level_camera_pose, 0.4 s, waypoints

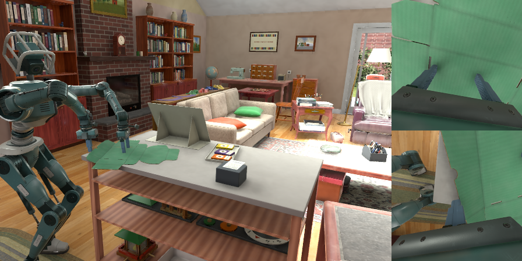R -617 567 1656, 9 100 -1, 99 -9 -6, 0. L -430 593 1763, 9 100 0, -3 0 -100, 90. Base. Camera 608, 0 26 97, 100 -2 0
R346642664509600499599491494000 L392648691509600500497500400090 B500500500

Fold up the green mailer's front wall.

R350638664533594505594467492000 L392654691508600500496501400090
